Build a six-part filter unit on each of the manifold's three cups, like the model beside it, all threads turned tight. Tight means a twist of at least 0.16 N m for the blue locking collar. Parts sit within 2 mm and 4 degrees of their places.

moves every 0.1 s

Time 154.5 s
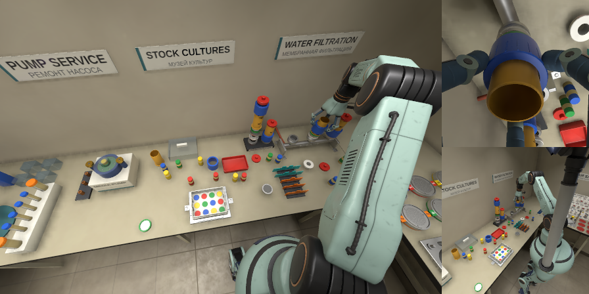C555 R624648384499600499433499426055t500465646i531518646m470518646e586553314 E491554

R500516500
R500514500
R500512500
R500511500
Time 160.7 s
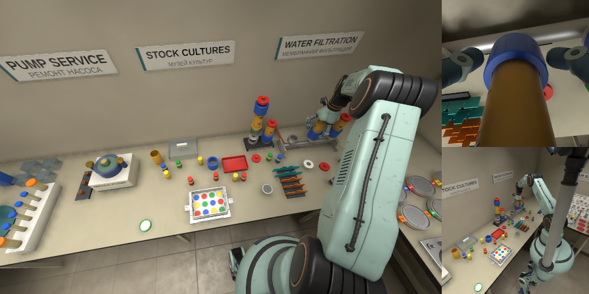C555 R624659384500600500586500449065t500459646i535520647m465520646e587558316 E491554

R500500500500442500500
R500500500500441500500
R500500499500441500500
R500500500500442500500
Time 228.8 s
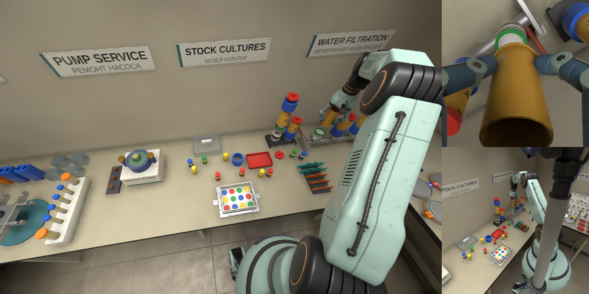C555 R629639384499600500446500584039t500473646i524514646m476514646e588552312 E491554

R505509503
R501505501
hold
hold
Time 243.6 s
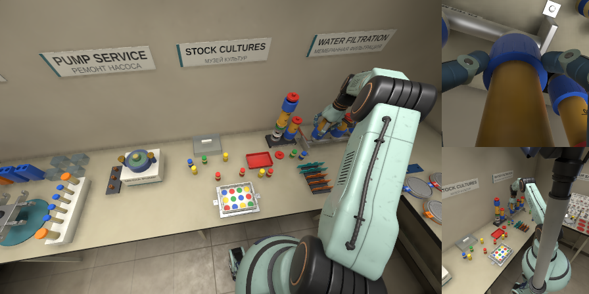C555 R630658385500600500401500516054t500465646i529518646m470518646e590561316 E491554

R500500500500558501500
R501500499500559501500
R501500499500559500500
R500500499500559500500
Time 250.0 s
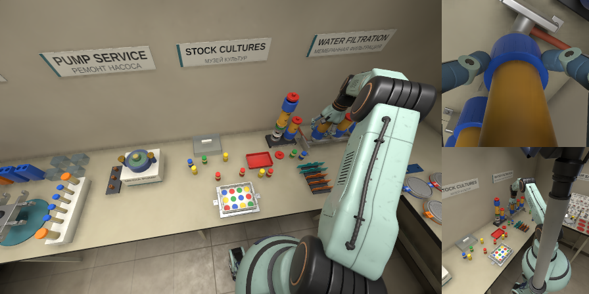C555 R630659385500600500498500600054t500466646i531517646m469518646e590561316 E491554

R501500500500560500500i485494495
R501500500500559500500
R501500500500559501500
R501500500500559501500
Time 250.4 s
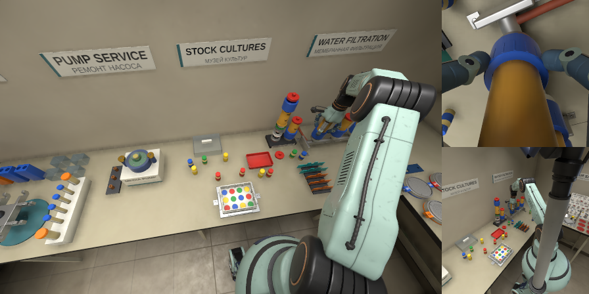C555 R630659385500600500576500564054t500466646i531517646m469518646e590561316 E491554

R501500500500558501500
R501500499500559500500
R501500499500559500500
R501500499500560501500
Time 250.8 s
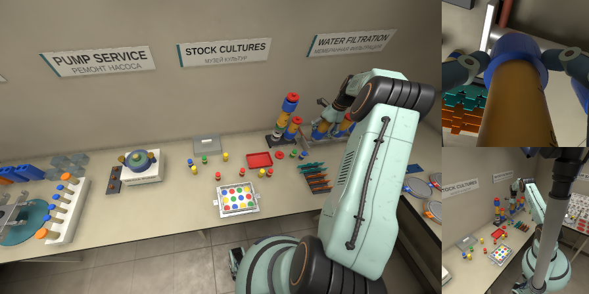C555 R630659385500600500600500493054t500466646i531517646m469518646e590561316 E491554

R501500499500558501500i483495495m513490496
R501500499500558500500
R501500499500559500500
R500500499500559501500
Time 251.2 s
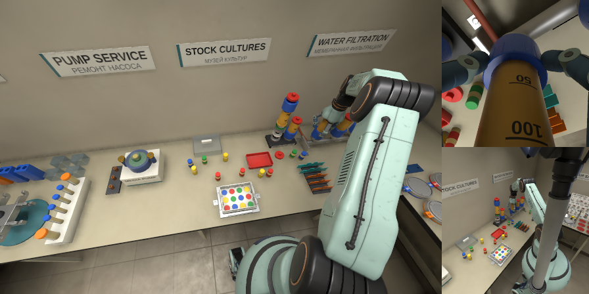C555 R630659385500600500550500413054t500465646i530517646m468517646e590561316 E491554

R500500499500558501500
R500500499500552500500
R500499499500543500500t500509498i489496497m511494497
R500499499500526500500t500503499i496498499m504498499
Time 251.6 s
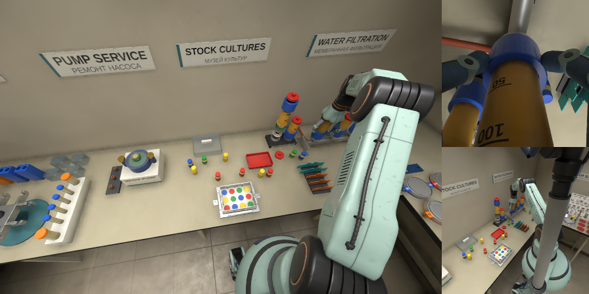C555 R630659385500600500475500403054t500465646i530517646m468516646e590561316 E491554

Rt500499500i501500500m499501500
R500500499500501500500t500497500i503502500m498502500
Rt500497500i504502500m497502500
hold
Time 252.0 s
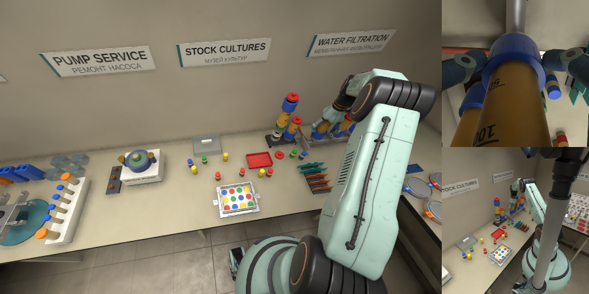C555 R630659385500600500467500405060t500462646i532518646m466518646e590561316 E491554

Rm499501500
Rt500499500i501501500
Rt500499500i501501500m500501500
Rt500499500
Rt500499500m500501500
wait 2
R500500500500483500500
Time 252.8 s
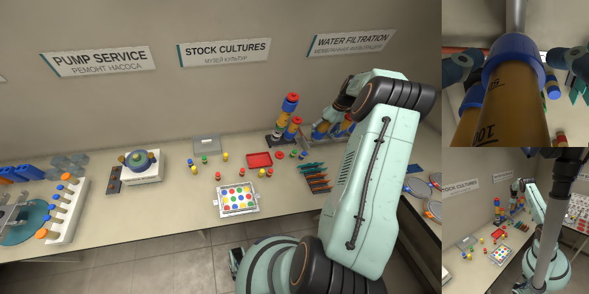C555 R630659385500600500471500404064t500460646i535520646m465520646e590561316 E491554

R500500500500464500500
R500500500500451500500
R500500500500444500500
R500500500500442499500
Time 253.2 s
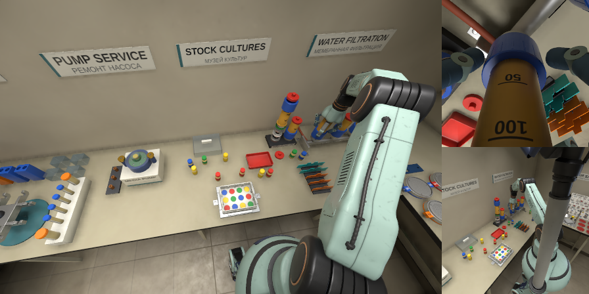C555 R630659385500600500544500410065t500460646i535520646m465520646e590561317 E491554

R500500500500442499500
R500500500500442500500
R500500500500441500500
R500500500500440500500
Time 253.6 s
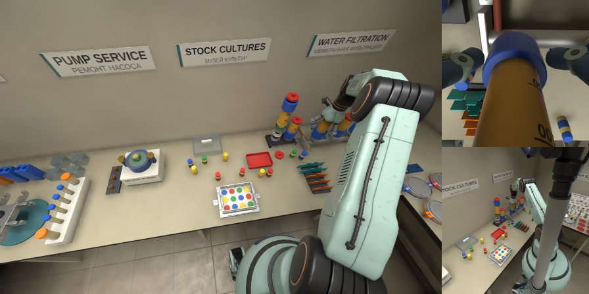C555 R630659385500600500597500476065t500460646i535520646m465520646e590561317 E491554

R500500500500440500500
R500500500500442500500
R500500500501442500500
R500500500501442500500
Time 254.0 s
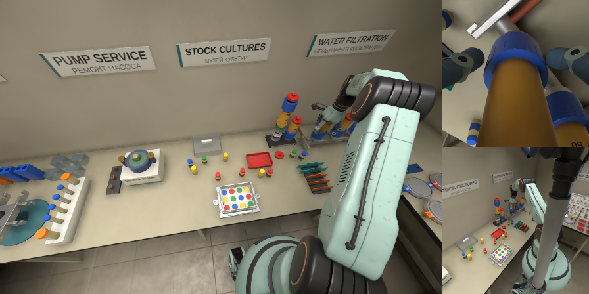C555 R630659385500600500580500560065t500460646i535520646m465520646e590561316 E491554

R500500500500442499500
R500500500500441499500
R500500500500441500500
R500500500500441500500
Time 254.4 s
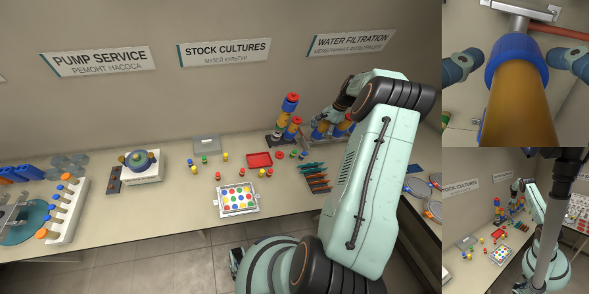C555 R630659385500600500505500600065t500460646i535520646m465520646e590561316 E491554

R500500500500442499500
R500500500500441499500
R500500500500443499500t500505500i496498500m504498500
R500500500500448500500
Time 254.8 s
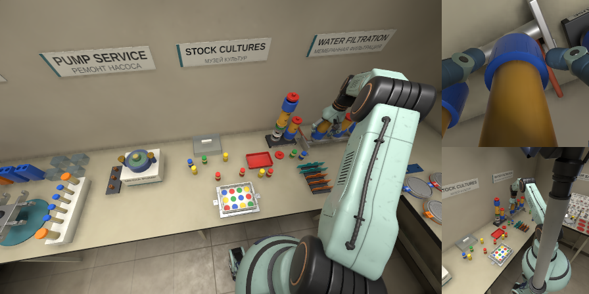C555 R630659385500600500428500569061t500462646i533519646m466519646e590561316 E491554

R500500500500457500500m504498500
R500500500500474500500t500505500i496498500m500501500
R500500500500494500500t500502500i498498500m503499500
R500500500500517500500t500507498i492494498m510495498
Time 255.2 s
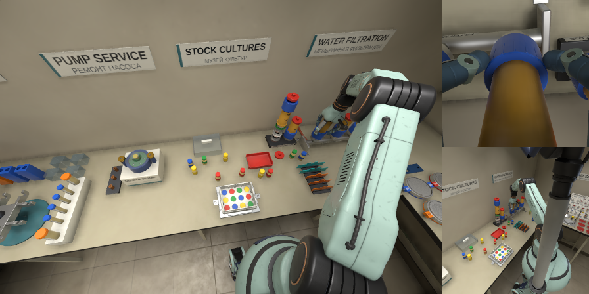C555 R630659385500600500412500548057t500465647i532519647m468519647e590561317 E491554

R500500500500535500500t500511496i486491495m516491495
R500500500500547500500t500512497i484491495m515490495
R500500500500555500500t500511497
R500500500500558501500i484492495
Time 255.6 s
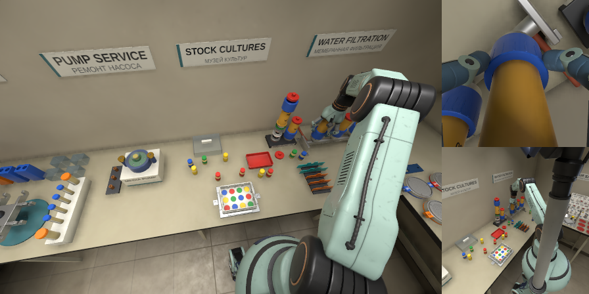C555 R630659385500600500456500590054t500466646i531518646m470518646e590561317 E491554

R500500500500559501500
R500500500500559501500
R500500500500559500500
R501500500500559500500
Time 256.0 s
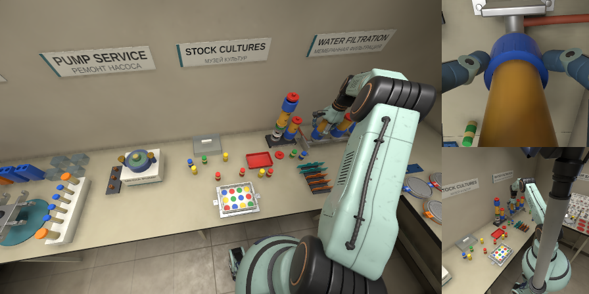C555 R630659385500600500551500586054t500466646i531518646m470517646e590561317 E491554

R501500500500559501500
R501500500500559501500
R501500499500559501500
R501500499500559500500
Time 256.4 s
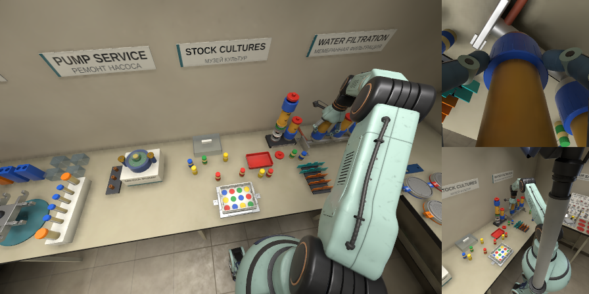C555 R630659385500600500599500516054t500465646i531517646m470517646e590561316 E491554

R501500499500560500500
R501500499500559501500
R501500499500559501500
R501500499500559500500
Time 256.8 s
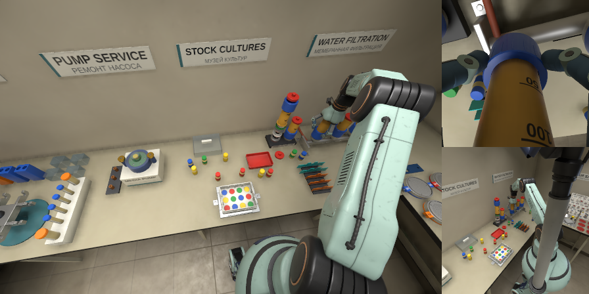C555 R630659385500600500575500434054t500465647i531517646m470516646e590561316 E491554

R500500499500558500500i484494495m513492496
R500500499500559501500
R501500499500558501500
R500500499499552500500
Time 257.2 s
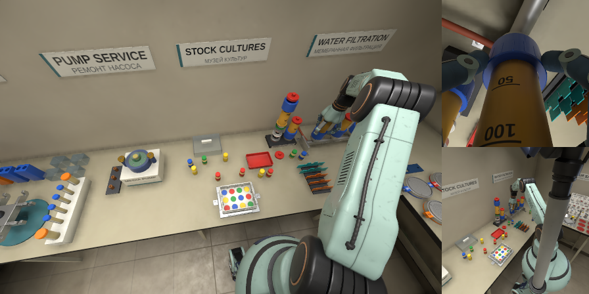C555 R630659385500600500508500400054t500465647i530517646m469516646e590561316 E491554

R500500499499543500500t500510497i489495497m510495497
R500500499500525500500t500503499i497498499m504498499
R500500499500509500500t500499500i501500500m499501500
Rt500497500i503501500m498502500
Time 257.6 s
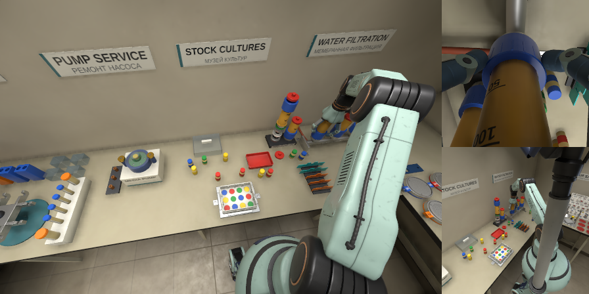C555 R630659385500600500467500406057t500463647i531518646m467517646e590561317 E491554

Rt500496500i504502500m497502500
Ri503502500
hold
Rm499501500
Rm500502500
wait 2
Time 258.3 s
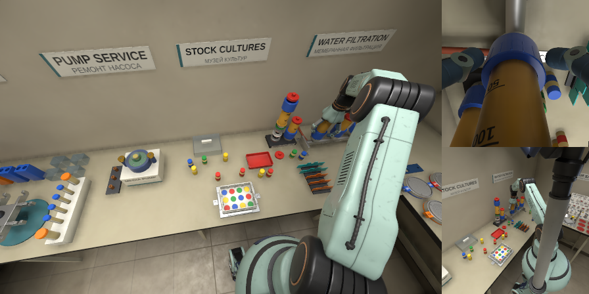C555 R630659385500600500467500405064t500459647i534519646m465520646e590561317 E491554

R500500500500482500500
R500500500500463500500
R500500500501450500500
R500500500501445500500i501501500
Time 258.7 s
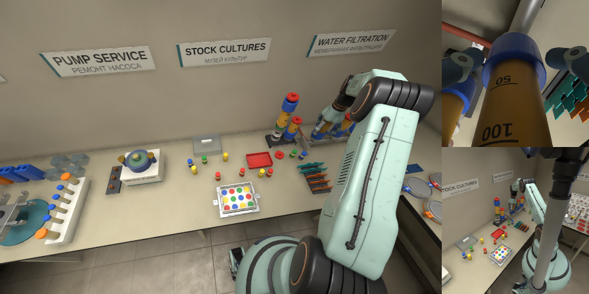C555 R630659385500600500514500401064t500459647i534520646m465520646e590561317 E491554

R500500500500443499500
R500500500500441499500
R500500500500441500500
R500499500500441500500
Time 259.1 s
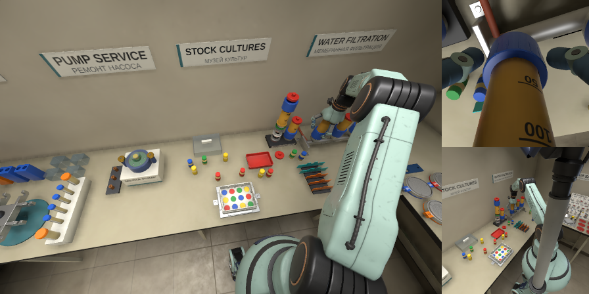C555 R630659385500600500584500446065t500459647i535520646m465520646e590561317 E491554

R501500500500441500500
R500500500500442500500
R500500500500442500500
R500500500500441499500
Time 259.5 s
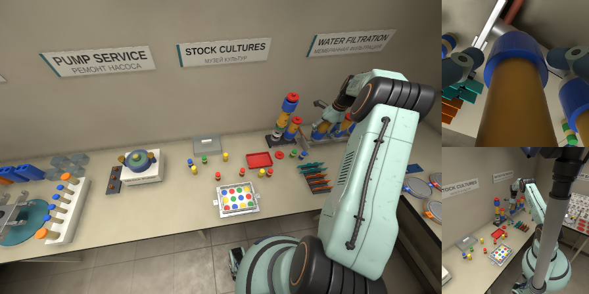C555 R630659385500600500595500531065t500459647i535520646m465520646e590561317 E491554

R500500500501441499500
R500500500500441500500
R500500500500442500500
R500500500500441500500
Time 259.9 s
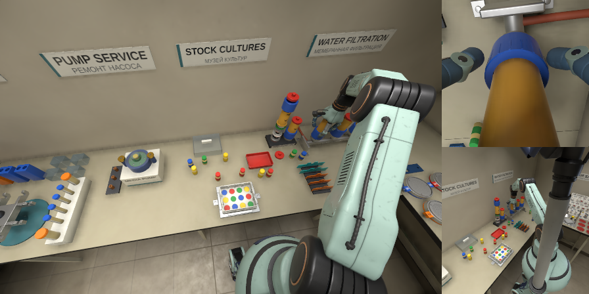C555 R630659385500600500536500593065t500459647i535520646m465520646e590561317 E491554

R500500500500441499500
R500500500500441499500
R500500500500442500500
R500500500500442500500
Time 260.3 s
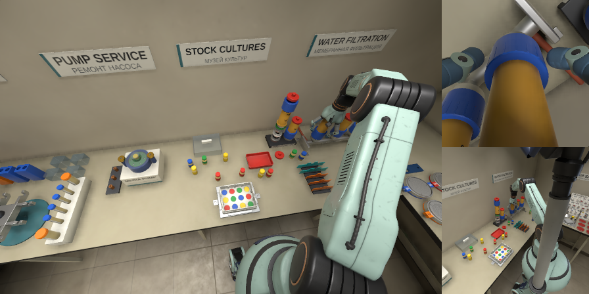C555 R630659385500600500461500592065t500459647i535520646m465520646e590561317 E491554

R500500500500442499500
R500500500500442499500t500505500i496498500m504498500
R500500500500447500500
R500500500500457500500t500505500m504498500
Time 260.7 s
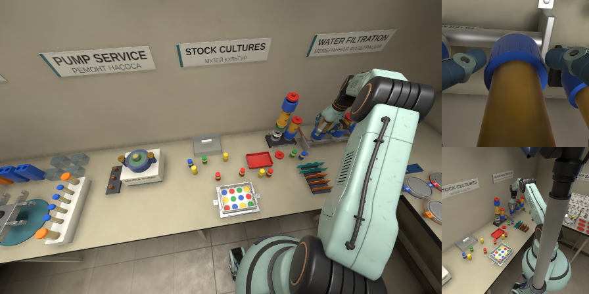C555 R630659385500600500402500522060t500463647i533519646m467519646e590561317 E491554

R500500500500475500500t500505500i496498500m499500500
R500500500500493500500t500502500
R500500500500516500500t500501500i501500501m501500500
R500500500500535500500t500507498i493496498m510495497
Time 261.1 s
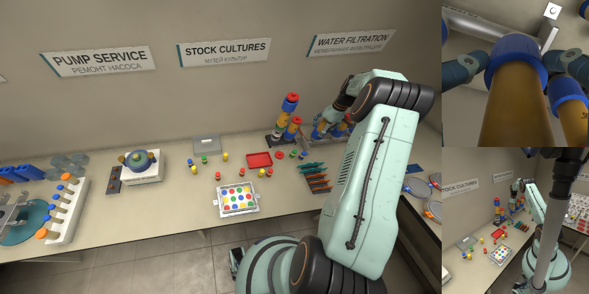C555 R630659385500600500400500503058t500465647i531518646m466519647e590561317 E491554

R499501500500549500500t500513496i485491495m517490495
R499501500500555500500t500518494i478488491m522486492
R500500500500558501500i479489492
R500500500500559501500
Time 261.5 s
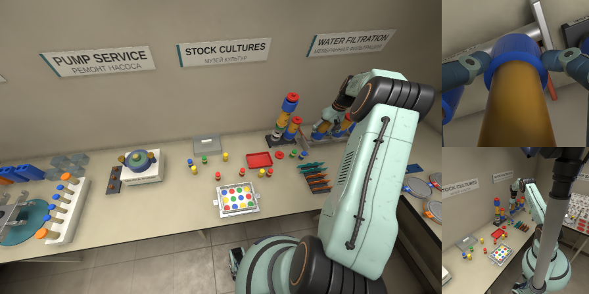C555 R630659385500600500436500577054t500466646i530517646m469518646e590561317 E491554

R500500500500559500500m520487493
R500500500500558500500
R501500500500559501500
R501500500500560501500
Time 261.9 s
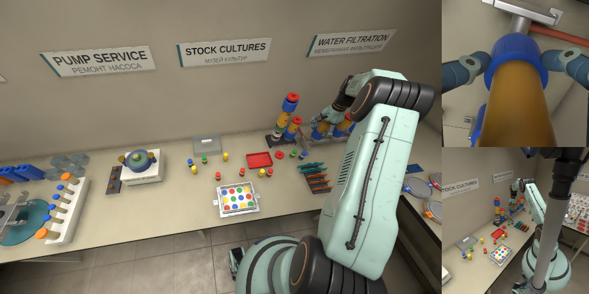C555 R630659385500600500519500598054t500466646i531517646m469518646e590561317 E491554

R501500500500558501500
R501500500500558501500
R501500499500559500500i478491492m518486493
R501500499500560500500
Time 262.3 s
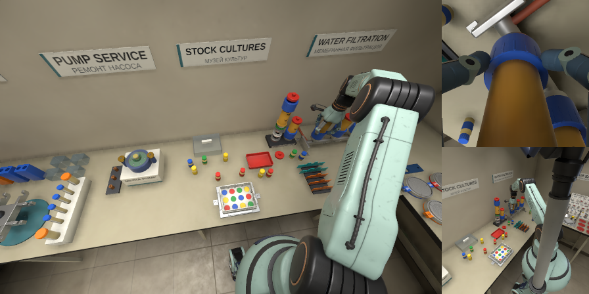C555 R630659385500600500588500547054t500466646i531516646m470518646e590561317 E491554

R501500499500558501500
R501500499500558501500
R501500499500559500500
R501500499500559500500
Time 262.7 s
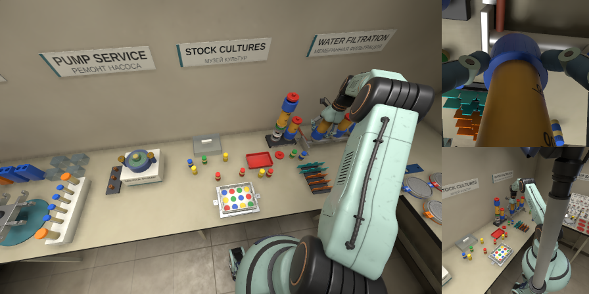C555 R630659385500600500596500473054t500466646i530517646m469518646e590562317 E491554

R501500498500558501500
R501500498500557501500
R501500499500552500500
R501500499500544500500i476495492m516485493
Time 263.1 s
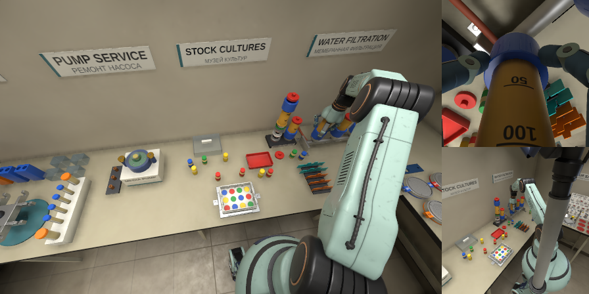C555 R630659385500600500544500410053t500466646i533512646m472521646e590562317 E491554

R501499498500528500500i473501492m512479493
R500499498i472507493m509474493
Ri472511493m507470493
hold
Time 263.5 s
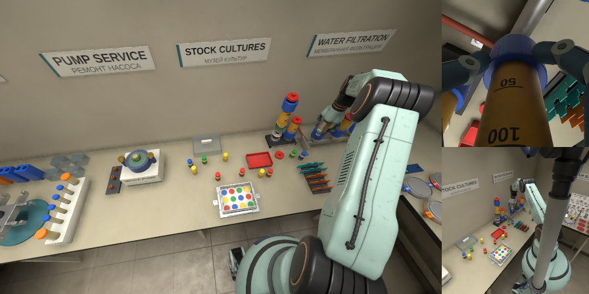C555 R630659385500600500514500401053t500466646i533506645m475526646e590561316 E491554

Rt501513496i478506495m508478495
Rt500505499i495497499m503494499
Rt500499500i502497500m500502500
Rt500498500i503498500m498503500
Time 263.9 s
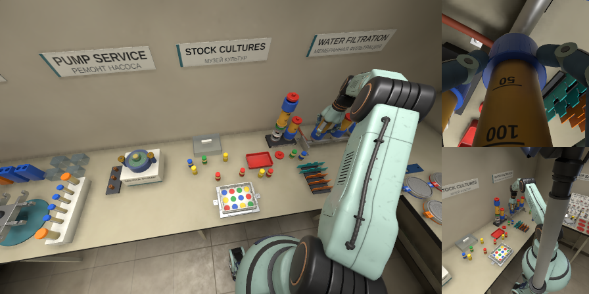C555 R630659385500600500514500401055t500464647i533510646m475525646e590561317 E491554

Rt500496499i505499499m495503500
Rt500495500i504506500m491500501
Ri503509501m492496501
Rt500498500i500509501m494495501
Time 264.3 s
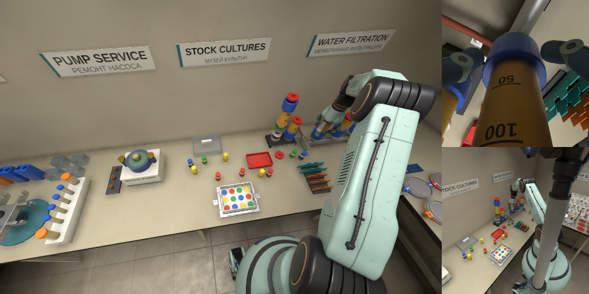C555 R630659385500600500512500401066t500459647i538514646m467526647e590561317 E491554

Ri499506501m497496500
Ri498503500
Ri499502500m499499500
Rm499499500
R500498500
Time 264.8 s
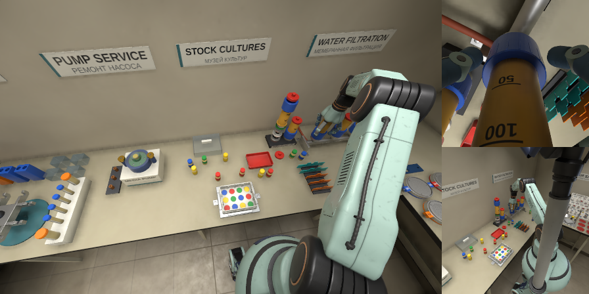C555 R630659385500600500512500401067t500458646i536520647m465521647e590561317 E491554

R500492500
R500485500500498500500
R500473500500492500500
R500464500500485500500t500505500i495498500m504497500
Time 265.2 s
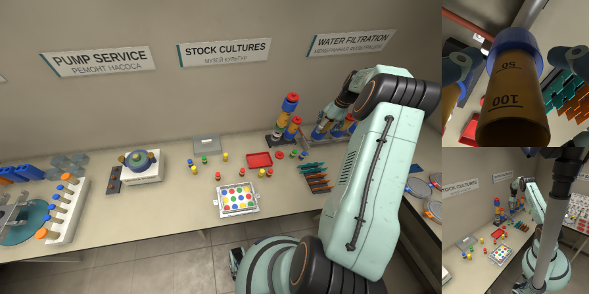C555 R630652385500600500518500402067t500458646i536520647m464521647e590558315 E491554

R500456500500477500500
R500453498500470500500t500501500i499500500m501500500
R495458488500466500500t500505499i494496498m507497498
R490471476500464500500t500501500i498499500m502499500
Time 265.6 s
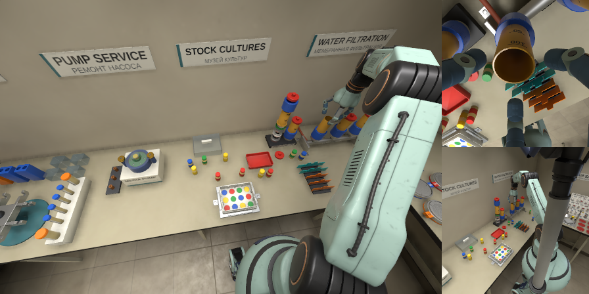C555 R630635384500600501551500414061t500462646i533519647m467519647e587549310 E491554

R486487468500462500500t500507499i491495498m509495498
R483500463500460499500t500499501i501501501m498501501
R482508463499459499500
R481512465499459500500m496502501
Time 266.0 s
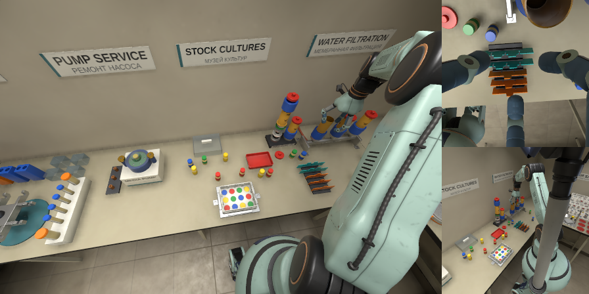C555 R622632368501600501593500462053t500465647i529517646m470517646e581534300 E491554

R478518471499459500500t500499500
R476522478500460500500
R473526486499459500500i501500500
R472527494499459500500
